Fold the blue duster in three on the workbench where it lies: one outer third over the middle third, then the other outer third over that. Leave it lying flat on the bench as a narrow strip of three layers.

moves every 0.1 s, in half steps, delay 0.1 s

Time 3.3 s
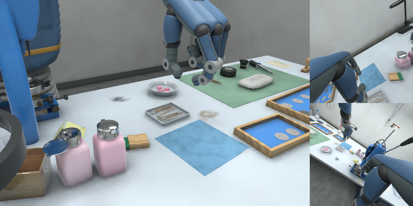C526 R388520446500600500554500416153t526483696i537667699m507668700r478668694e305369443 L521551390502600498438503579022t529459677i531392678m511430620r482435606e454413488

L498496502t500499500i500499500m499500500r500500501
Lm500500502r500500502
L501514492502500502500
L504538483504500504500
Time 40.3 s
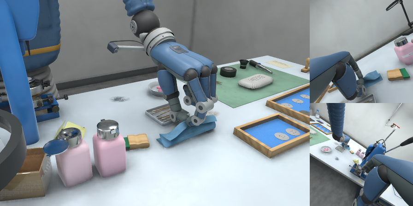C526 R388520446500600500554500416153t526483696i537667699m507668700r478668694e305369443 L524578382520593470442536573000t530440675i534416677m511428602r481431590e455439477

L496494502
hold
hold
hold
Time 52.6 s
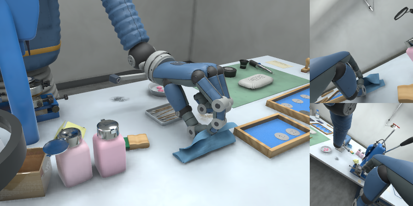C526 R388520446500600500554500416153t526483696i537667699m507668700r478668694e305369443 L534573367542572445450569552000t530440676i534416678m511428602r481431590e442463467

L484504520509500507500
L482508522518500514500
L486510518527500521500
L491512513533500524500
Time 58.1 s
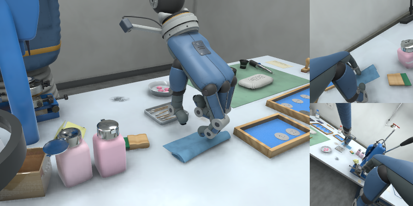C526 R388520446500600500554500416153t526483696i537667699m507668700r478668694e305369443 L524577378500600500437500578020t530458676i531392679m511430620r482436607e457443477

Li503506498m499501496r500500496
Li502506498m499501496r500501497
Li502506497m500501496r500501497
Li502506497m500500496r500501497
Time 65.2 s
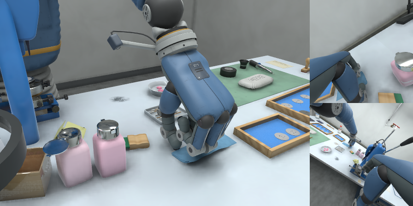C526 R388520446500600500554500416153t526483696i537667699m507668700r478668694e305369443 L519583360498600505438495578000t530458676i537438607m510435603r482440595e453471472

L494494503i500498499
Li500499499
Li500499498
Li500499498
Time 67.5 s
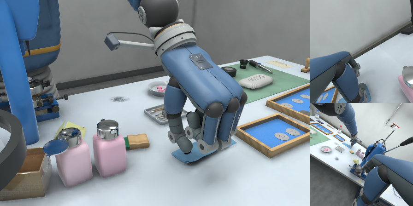C526 R388520446500600500554500416153t526483696i537667699m507668700r478668694e305369443 L524576349508599489439514578000t530458676i537433603m510435603r482440595e451470471

L498514500
L496512504
L495508507
L493504509
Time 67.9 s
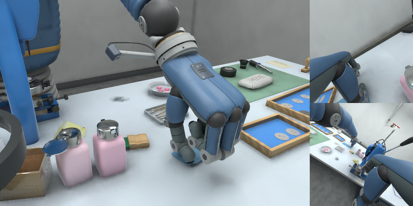C526 R388520446500600500554500416153t526483696i537667699m507668700r478668694e305369443 L525580347509599488439515578000t530458676i537433603m510435603r482440595e451480472

hold
hold
hold
hold
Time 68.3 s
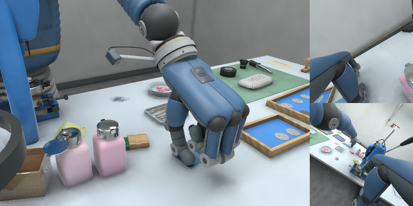C526 R388520446500600500554500416153t526483696i537667699m507668700r478668694e305369443 L525581346509599488439516578000t530458676i537433603m510435603r482440595e451483473

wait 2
L491484511
L491474513
L490458519
L487446528
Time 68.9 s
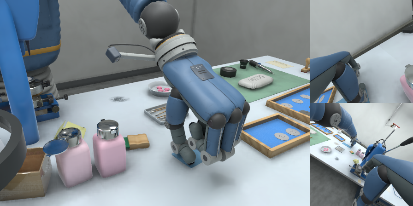C526 R388520446500600500554500416153t526483696i537667699m507668700r478668694e305369443 L525580347510599487439516577000t530458676i537433603m510435603r482440595e451479472

L486434540502500502500
L486428550504500504500
L489444544
L491470525
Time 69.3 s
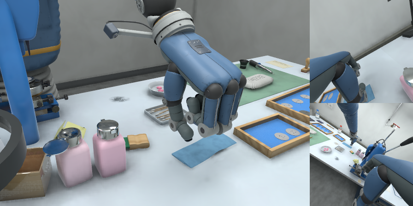C526 R388520446500600500554500416153t526483696i537667699m507668700r478668694e305369443 L524568354510599486439517577000t530458676i537433603m510435603r482440595e449456471

hold
hold
hold
L496494502
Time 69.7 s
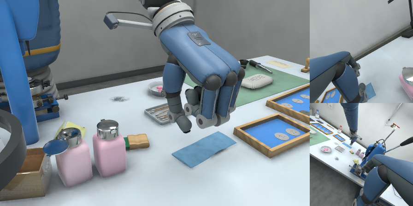C526 R388520446500600500554500416153t526483696i537667699m507668700r478668694e305369443 L523567355508599488439514578000t530458676i537433603m510435603r482440595e449450472

hold
L494494503
L496494500
hold
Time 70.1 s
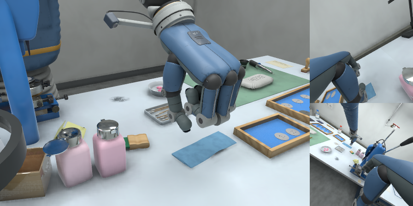C526 R388520446500600500554500416153t526483696i537667699m507668700r478668694e305369443 L523567355508599488439514578000t530458676i537433603m510435603r482440595e449450472

hold
L496496502
hold
hold
L489464529502500502500t499504501i502494542m501497514r500496511
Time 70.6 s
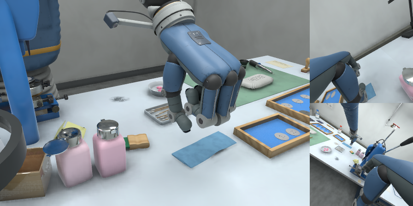C526 R388520446500600500554500416153t526483696i537667699m507668700r478668694e305369443 L523567355508599488439514578000t530458676i537433603m510435603r482440595e449450472

L483434558504500502500t498507509i495466580
L479408581504500504500t498518521i491441585r500497509
L474410590507502505500t498523518i488435547m500497505r500499503
L475420594511502507500t500525509i494453513
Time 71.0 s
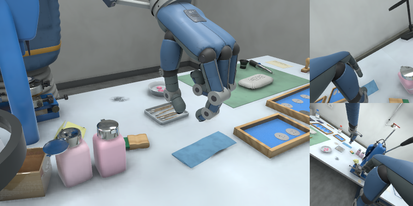C526 R388520446500600500554501416153t526483696i537667699m507668700r478668694e305369443 L521556365508599489438514578037t527473693i530387695m510432617r482436606e448434475

L475426594511502507500t500518501i498475501
L474434592511500509500t500510500
L472444590
L473458580509500507500t500504500
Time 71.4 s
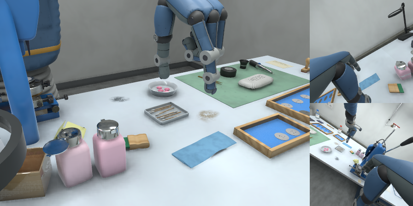C526 R388520446500600500554500416153t526483696i537667699m507668700r478668694e305369443 L516543382506600492439509578077t527495698i527352700m510430620r482436607e447413484

L477470563509500505500
L484482536
L492490515
hold
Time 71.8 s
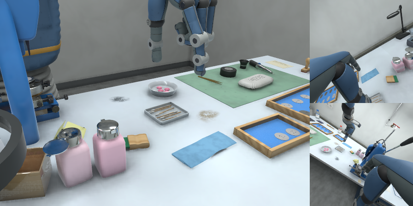C526 R388520446500600500554500416153t526483696i537667699m507668700r478668694e305369443 L513539393504600495438506578081t527498698i527352700m510430620r482436607e445402491

hold
hold
hold
hold
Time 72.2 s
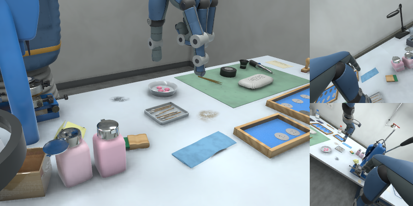C526 R388520446500600500554500416153t526483696i537667699m507668700r478668694e305369443 L513539393503600497438505579081t527498698i527352700m510430620r482436607e446402492

hold
L498498498
hold
hold
hold
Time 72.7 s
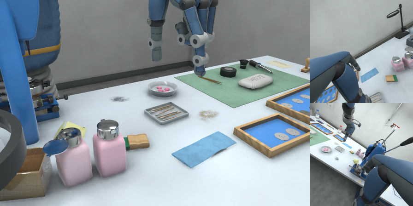C526 R388520446500600500554500416153t526483696i537667699m507668700r478668694e305369443 L513539393503600497438505579081t527498698i527352700m510430620r482436607e446402492

hold
hold
hold
hold
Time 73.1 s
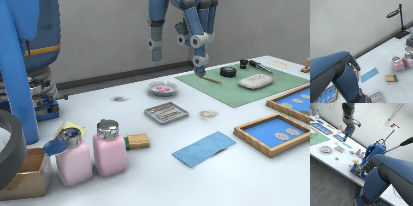C526 R388520446500600500554500416153t526483696i537667699m507668700r478668694e305369443 L513539393503600497438505579081t527498698i527352700m510430620r482436607e446402492

hold
hold
hold
hold
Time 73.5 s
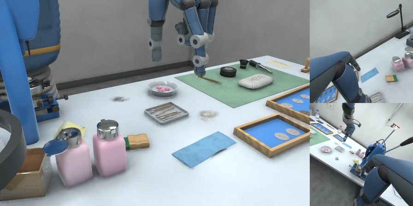C526 R388520446500600500554500416153t526483696i537667699m507668700r478668694e305369443 L513539393503600497438505579081t527498698i527352700m510430620r482436607e446402492

done
